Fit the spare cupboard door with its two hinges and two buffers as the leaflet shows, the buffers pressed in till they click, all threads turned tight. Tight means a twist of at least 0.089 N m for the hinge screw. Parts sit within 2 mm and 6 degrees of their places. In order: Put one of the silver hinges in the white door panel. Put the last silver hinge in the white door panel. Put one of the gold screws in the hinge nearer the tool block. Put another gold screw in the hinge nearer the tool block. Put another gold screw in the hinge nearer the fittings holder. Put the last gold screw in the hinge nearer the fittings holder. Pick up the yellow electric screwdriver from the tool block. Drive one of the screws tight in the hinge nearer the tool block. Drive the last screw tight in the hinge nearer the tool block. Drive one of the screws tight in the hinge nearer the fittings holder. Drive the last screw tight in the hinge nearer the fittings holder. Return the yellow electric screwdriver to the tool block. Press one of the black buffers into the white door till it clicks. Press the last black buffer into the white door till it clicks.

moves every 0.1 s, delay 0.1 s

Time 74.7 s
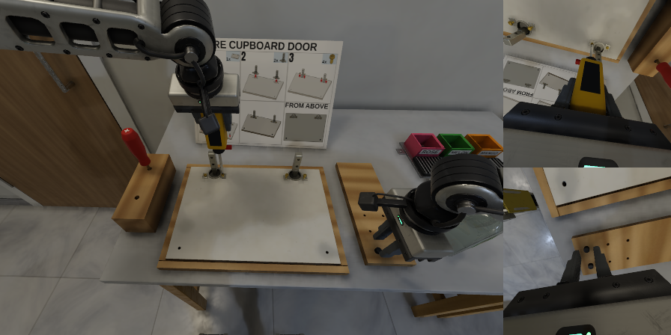C549 R568609289500600500502500600025e628539251 L482573341500594534400500503042e415509299 E500550

hold
hold
hold
L499507501
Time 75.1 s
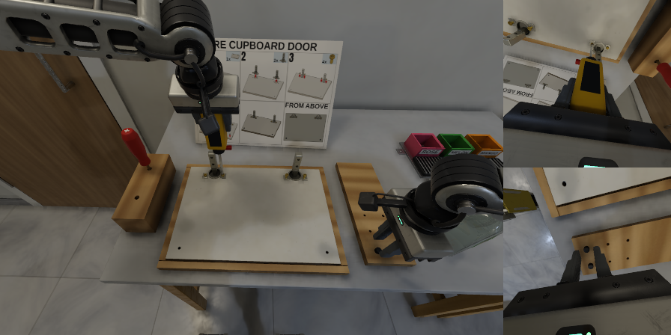C549 R568609289500600500502500600025e628539251 L482574341501594534400500503042e415509299 E500550

L499507501
hold
L500507501
hold
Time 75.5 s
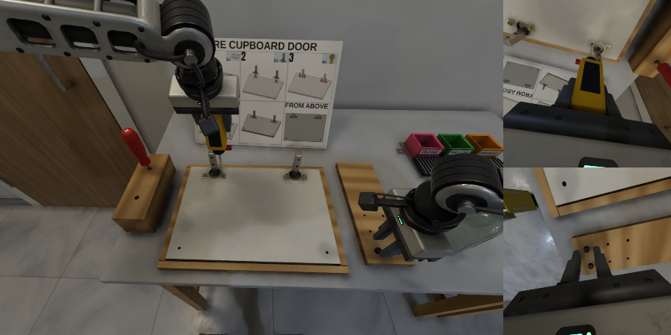C549 R568609289500600500502500600025e628539251 L482574342501594534400500503042e415509300 E500550

L499507501
L499507501
hold
L500507501
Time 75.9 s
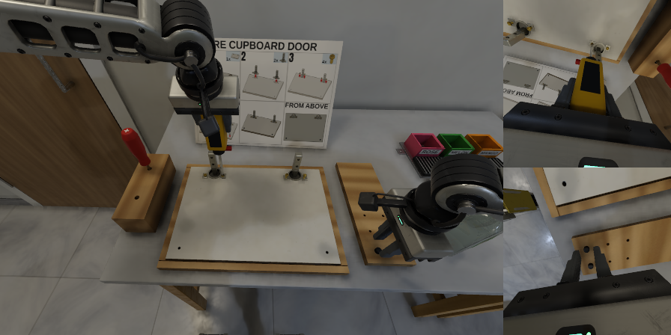C549 R568609289500600500502500600025e628539251 L482574342501594534400500503042e415509300 E500550

hold
hold
L499506500
hold
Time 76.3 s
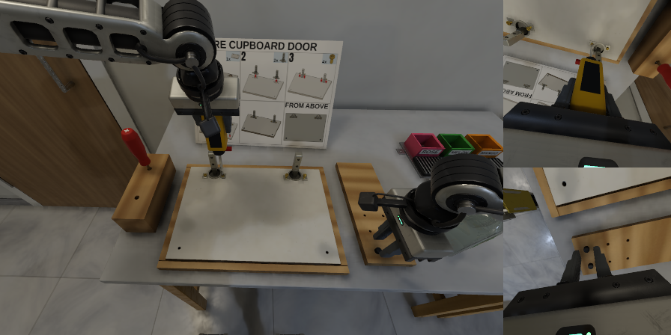C549 R568609289500600500502500600025e628539251 L482575342500594534400500502042e415509300 E500550

hold
hold
hold
hold
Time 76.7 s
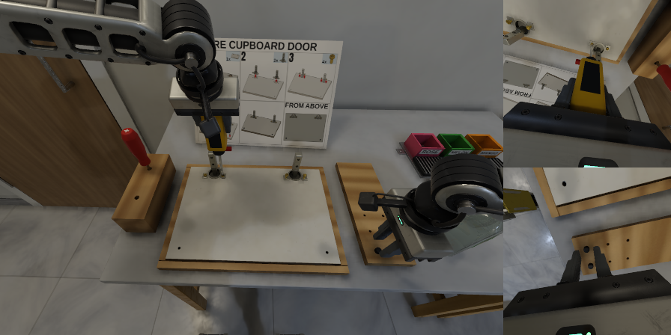C549 R568609289500600500502500600025e628539251 L482575341500594534400500501042e415509300 E500550

hold
hold
L500504501500500500500
L500501501500497500500
L499499501
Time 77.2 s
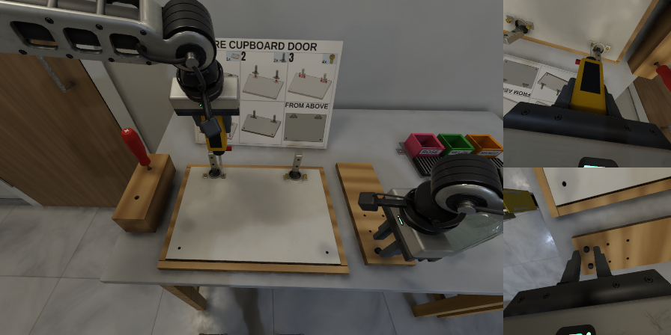C550 R568609289500600500502500600025e628539251 L482575341499594534400500499042e416509300 E500550

L499497500
L500491500
L502485500
L510485499
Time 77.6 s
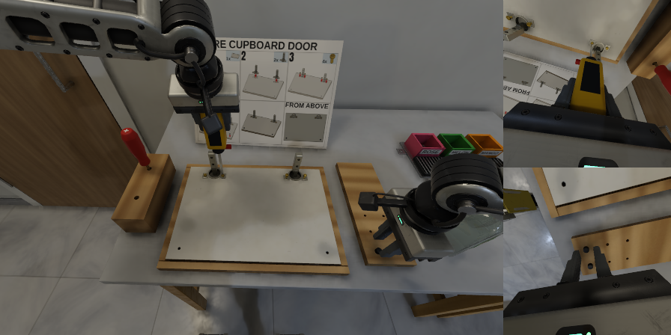C550 R568609289500600500502500600025e628539251 L482572341499594534400500498042e416508299 E500550

L521488499
L536493499500501500500
L548498500
L553500499500502500500
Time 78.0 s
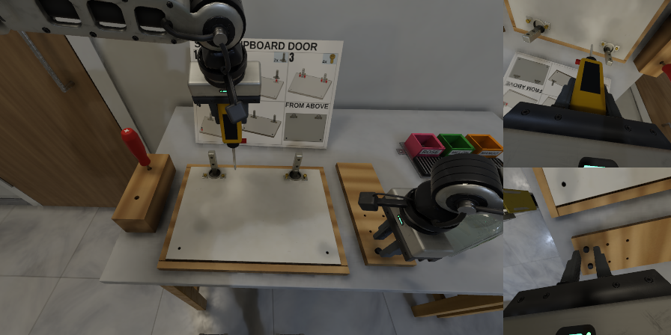C550 R568609289500600500502500600025e628539251 L497569341499594534400500499042e428506303 E500550

L553500498
L551500498501502499500
L547500499501502499500
L536500499
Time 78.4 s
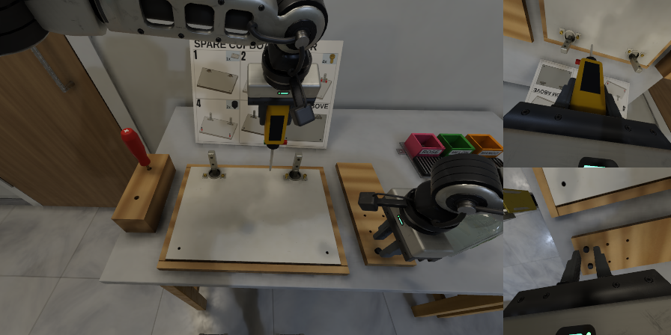C550 R568609289500600500502500600025e628539251 L519569340501594534400500501042e449508305 E500550

L523500499500501500500
L510499500
L503499500
L500499500
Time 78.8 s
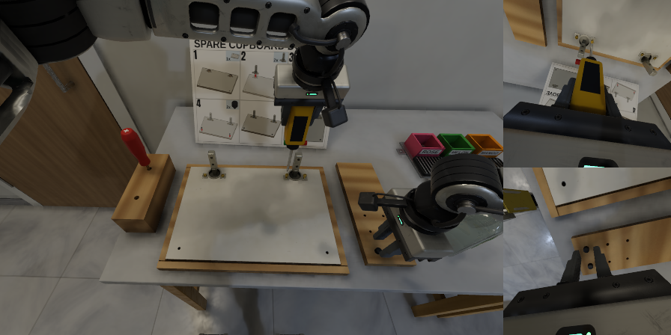C550 R568609289500600500502500600025e628539251 L525569340501594534400500502042e455509305 E500550

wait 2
L499503500
L499506499
L500508499
L500508500
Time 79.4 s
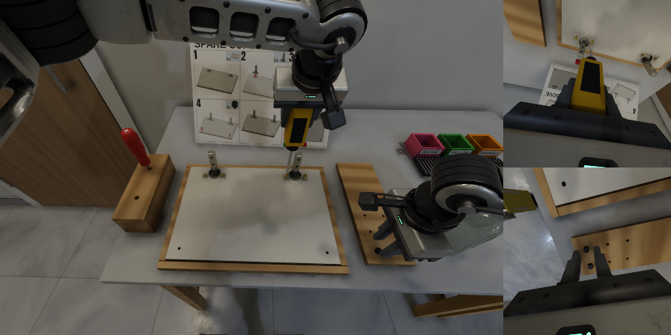C550 R568609289500600500502500600025e628539251 L525571340501594534400500502042e455510305 E500550

L500507500
L500509500
L500510500
hold
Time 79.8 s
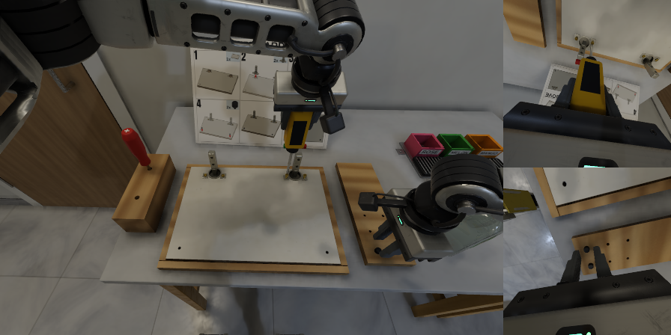C549 R568609289500600500502500600025e628539251 L525572340502594535400501502042e455510306 E500550

L499510501
L499510502
L500510502
hold
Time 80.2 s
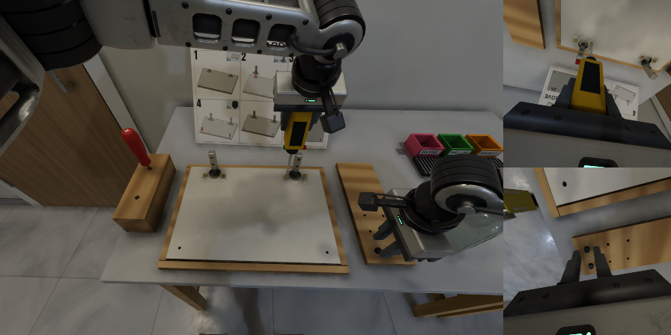C549 R568609289500600500502500600025e628539251 L525572340500594534400499502042e455510306 E500550

L500510500
hold
L499510503
hold
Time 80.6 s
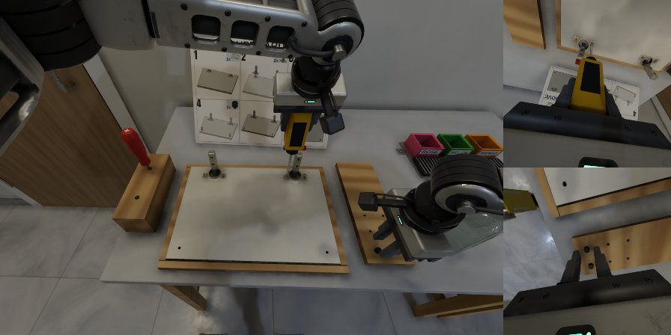C549 R568609289500600500502500600025e628539251 L525573340500594534400500502042e455511306 E500550

L501510500
hold
hold
L501509502
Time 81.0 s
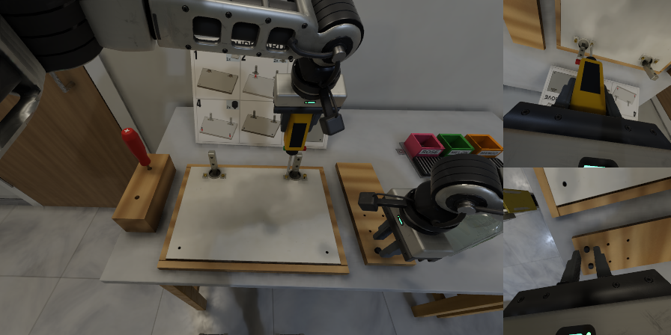C549 R568609289500600500502500600025e628539251 L525573340500594534400499502042e456511306 E500550

hold
hold
L499509502
hold
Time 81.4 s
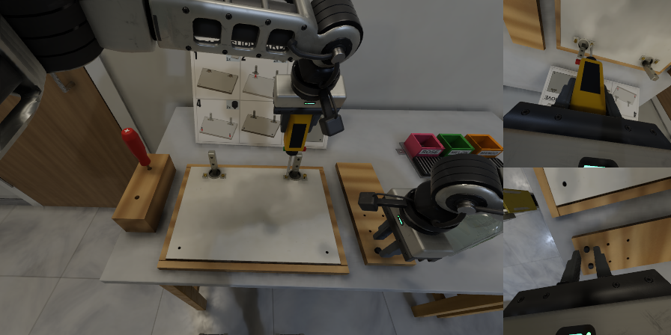C549 R568609289500600500502500600025e628539251 L525573340500594534400499502042e456511306 E500550

hold
hold
L499508502
L500508502
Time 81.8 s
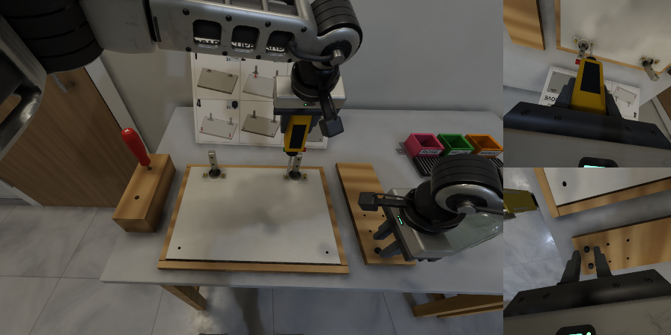C549 R568609289500600500502500600025e628539251 L525574340500594534400499502042e456511306 E500550

hold
L500508500
hold
L501509501
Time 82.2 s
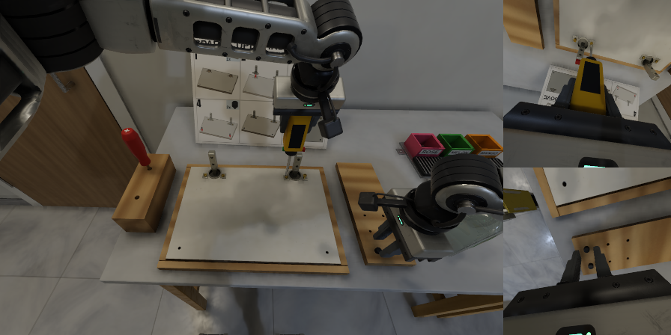C549 R568609289500600500502500600025e628539251 L525574340500594534400499502042e456511306 E500550

hold
hold
hold
hold
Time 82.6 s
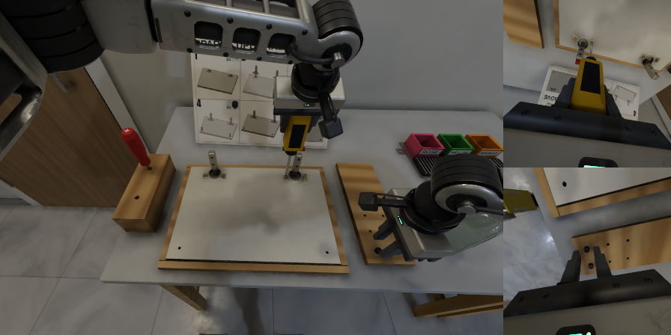C549 R568609289500600500502500600025e628539251 L525574340500594535400500502042e455511306 E500550

hold
hold
hold
hold
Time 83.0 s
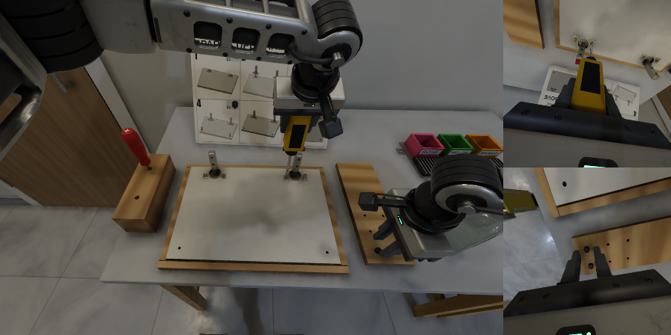C549 R568609289500600500502500600025e628539251 L525574340500594535400500502042e455511306 E500550

hold
hold
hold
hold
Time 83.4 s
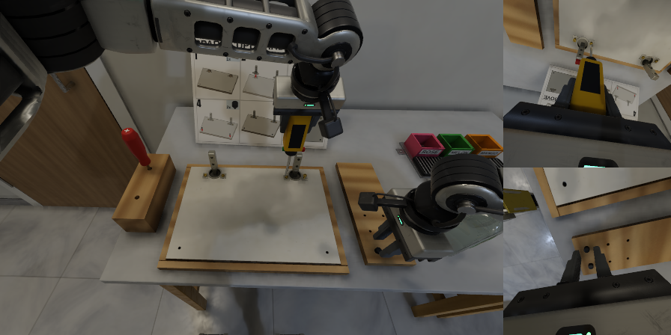C549 R568609289500600500502500600025e628539251 L525574340500594534400499502042e456511306 E500550

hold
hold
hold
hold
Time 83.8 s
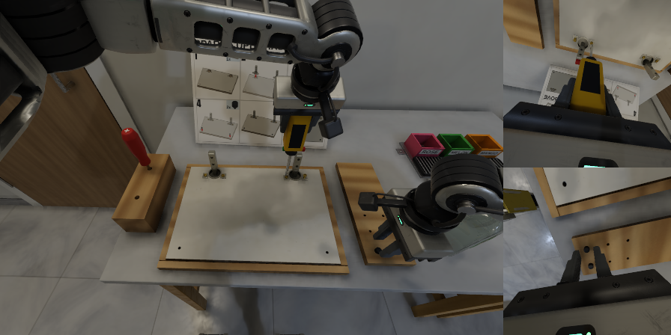C549 R568609289500600500502500600025e628539251 L525574340500594535400499502042e455511306 E500550

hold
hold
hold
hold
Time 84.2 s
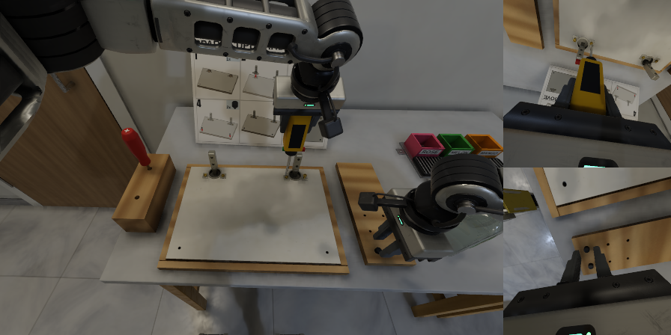C549 R568609289500600500502500600025e628539251 L525574340500594534400499502042e456511306 E500550

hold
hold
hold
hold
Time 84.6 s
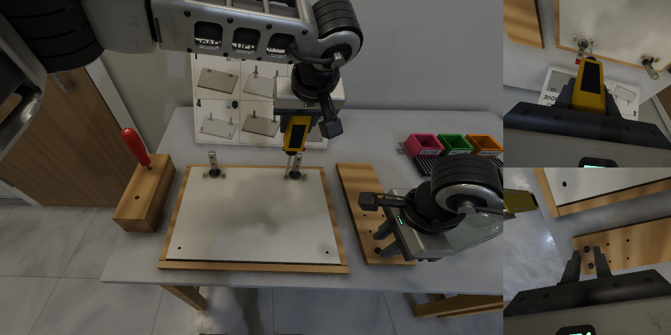C549 R568609289500600500502500600025e628539251 L525574340500594535400499502042e455511306 E500550

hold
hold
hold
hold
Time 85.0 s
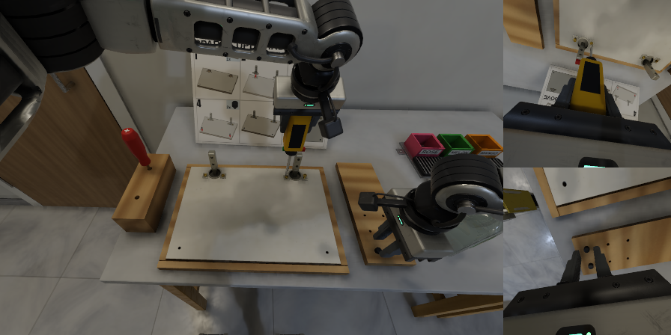C549 R568609289500600500502500600025e628539251 L525574340500594534400499502042e455511306 E500550

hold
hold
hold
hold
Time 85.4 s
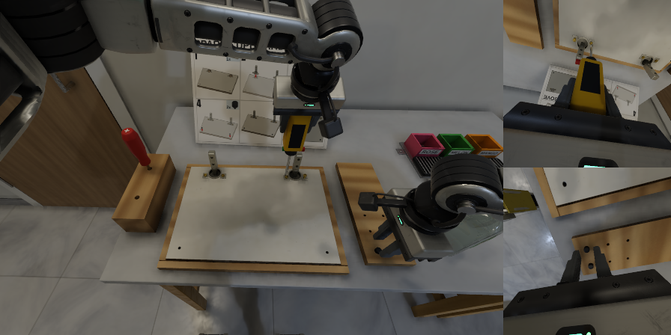C549 R568609289500600500502500600025e628539251 L525574340500594535400499502042e456511306 E500550

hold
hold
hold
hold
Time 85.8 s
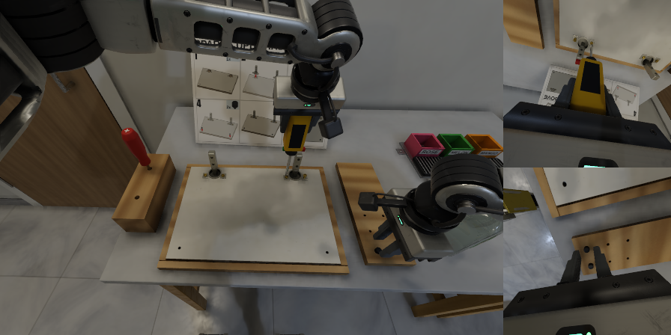C549 R568609289500600500502500600025e628539251 L525574340500594535400499502042e455511306 E500550

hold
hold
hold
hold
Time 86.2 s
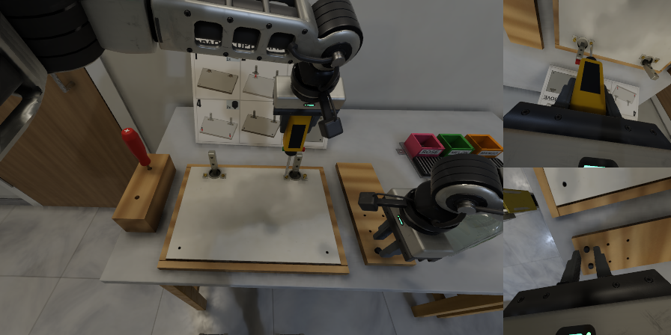C549 R568609289500600500502500600025e628539251 L525574340500594534400499502042e456511306 E500550

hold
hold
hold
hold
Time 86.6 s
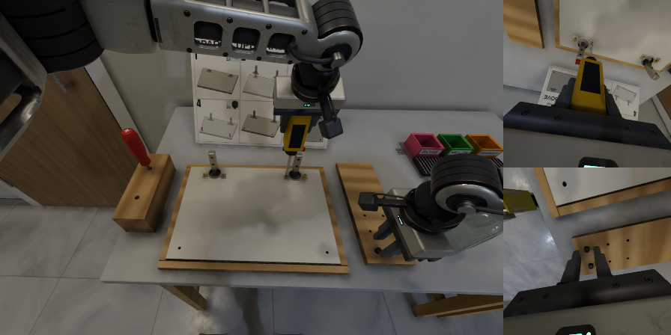C549 R568609289500600500502500600025e628539251 L525574340500594535400499502042e455511306 E500550

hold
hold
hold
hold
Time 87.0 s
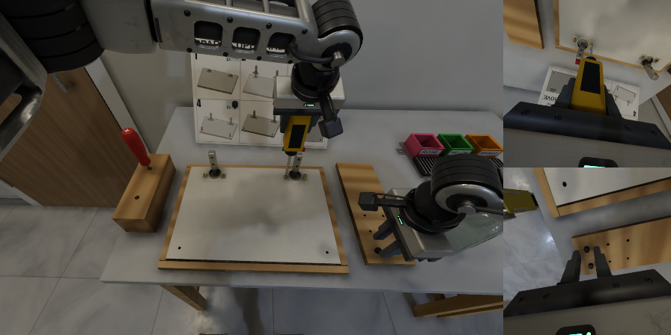C549 R568609289500600500502500600025e628539251 L525574340500594534400499502042e456511306 E500550

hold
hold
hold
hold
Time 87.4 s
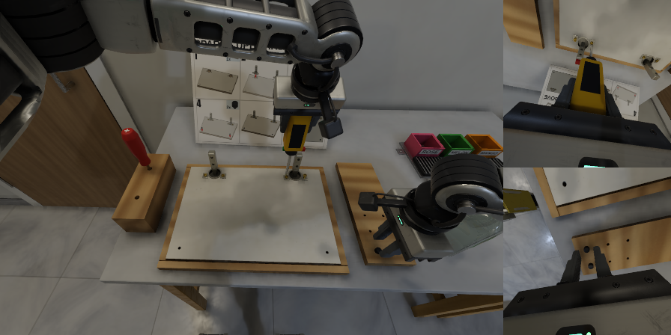C549 R568609289500600500502500600025e628539251 L525574340500594535400499502042e455511306 E500550

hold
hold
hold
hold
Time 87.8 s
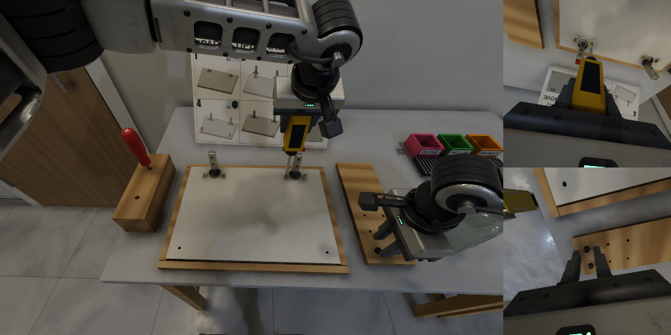C549 R568609289500600500502500600025e628539251 L525574340500594534400499502042e455511306 E500550

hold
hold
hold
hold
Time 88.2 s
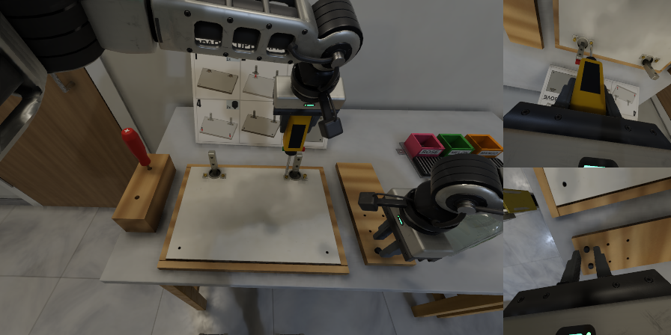C549 R568609289500600500502500600025e628539251 L525574340500594535400499502042e456511306 E500550

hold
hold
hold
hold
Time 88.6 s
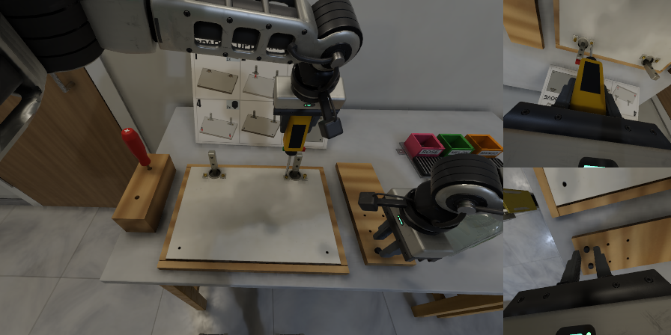C549 R568609289500600500502500600025e628539251 L525574340500594534400499502042e455511306 E500550

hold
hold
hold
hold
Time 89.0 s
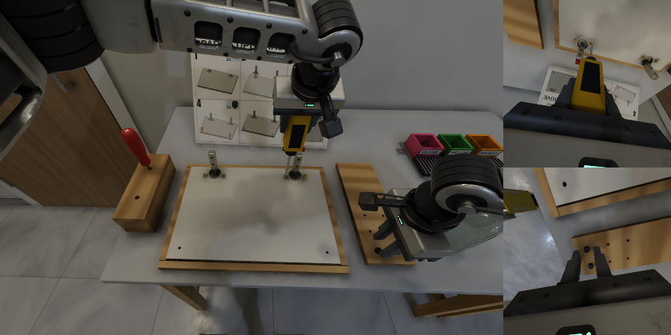C549 R568609289500600500502500600025e628539251 L525574340500594534400499502042e456511306 E500550

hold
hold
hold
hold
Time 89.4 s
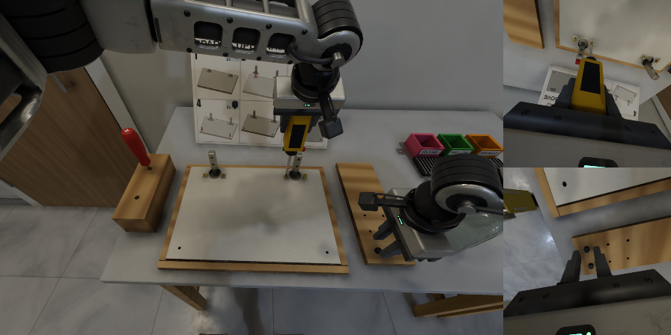C549 R568609289500600500502500600025e628539251 L525574340500594535400499502042e455511306 E500550

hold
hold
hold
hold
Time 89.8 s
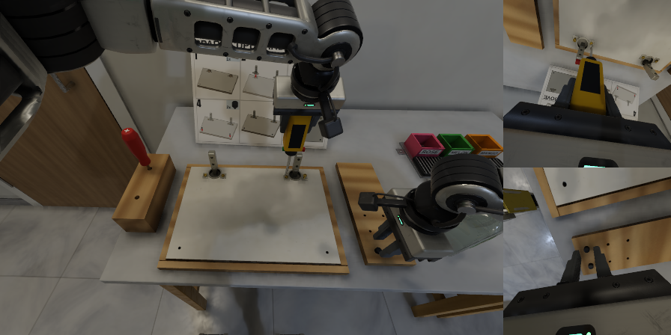C549 R568609289500600500502500600025e628539251 L525574340500594534400499502042e456511306 E500550

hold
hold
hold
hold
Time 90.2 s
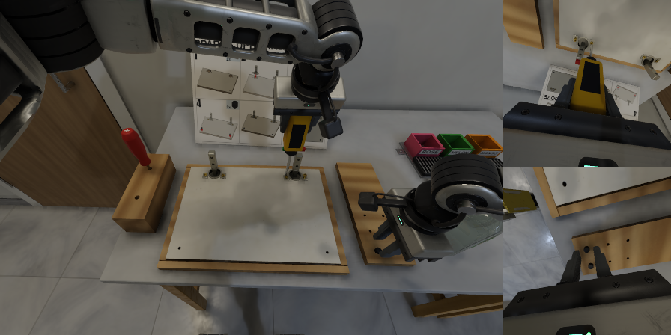C549 R568609289500600500502500600025e628539251 L525574340500594535400499502042e455511306 E500550

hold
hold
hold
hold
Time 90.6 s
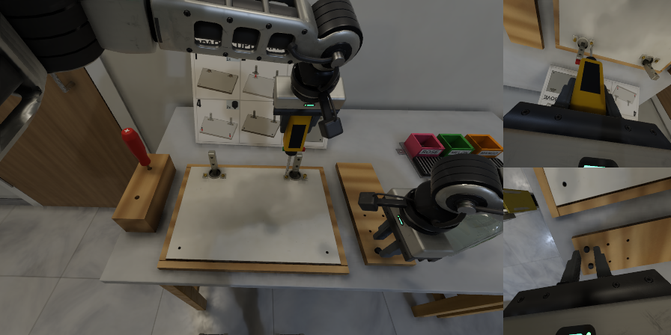C549 R568609289500600500502500600025e628539251 L525574340500594534400499502042e456511306 E500550

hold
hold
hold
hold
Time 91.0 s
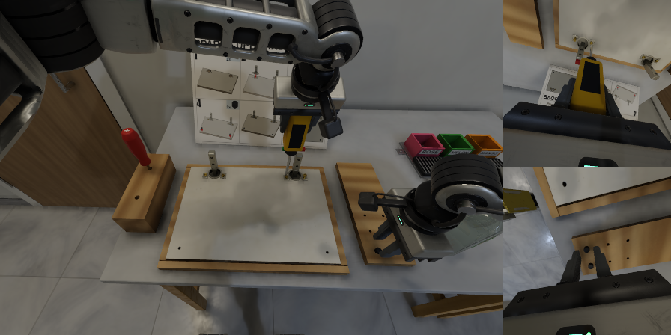C549 R568609289500600500502500600025e628539251 L525574340500594535400499502042e455511306 E500550

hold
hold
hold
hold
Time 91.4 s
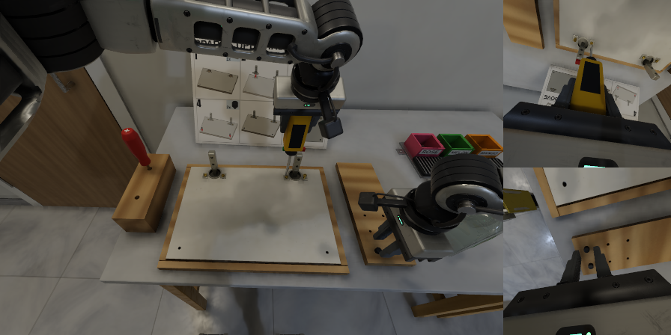C549 R568609289500600500502500600025e628539251 L525574340500594534400499502042e455511306 E500550

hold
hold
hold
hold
